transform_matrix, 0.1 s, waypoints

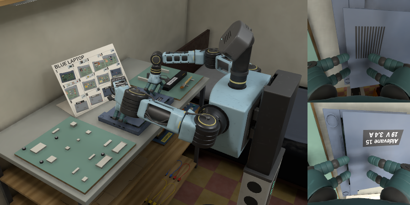R 589 -234 863, -1 15 -99, -4 99 15, 34, tips 19 -25 109, 19 25 109, -19 25 109, -19 -25 109. L 576 40 861, 1 -16 -99, 4 -99 16, 35, tips 19 25 110, 19 -25 110, -19 -25 110, -19 25 110. Base. Camera -229 996 1740, 47 -71 -53, -83 -55 0
right matrix: -0.999 -0.044 -0.007 0.589 -0.045 0.987 0.154 -0.234 0.000 0.154 -0.988 0.863; gripper: 0.034; thumb: 0.019 -0.025 0.109; index: 0.019 0.025 0.109; middle: -0.019 0.025 0.109; ring: -0.019 -0.025 0.109
left matrix: 0.999 0.044 0.005 0.576 0.044 -0.986 -0.158 0.040 -0.002 0.158 -0.987 0.861; gripper: 0.035; thumb: 0.019 0.025 0.110; index: 0.019 -0.025 0.110; middle: -0.019 -0.025 0.110; ring: -0.019 0.025 0.110
base: 0.000 0.000 0.000

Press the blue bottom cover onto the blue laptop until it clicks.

right matrix: -0.999 -0.048 -0.002 0.590 -0.047 0.987 0.154 -0.232 -0.005 0.154 -0.988 0.860; gripper: 0.031; thumb: 0.019 -0.022 0.107; index: 0.019 0.026 0.109; middle: -0.019 0.026 0.109; ring: -0.019 -0.022 0.107
left matrix: 0.999 0.041 -0.001 0.577 0.040 -0.988 -0.149 0.034 -0.007 0.149 -0.989 0.859; gripper: 0.020; thumb: 0.019 0.026 0.110; index: 0.019 -0.020 0.106; middle: -0.019 -0.022 0.107
base: 0.000 0.001 0.000
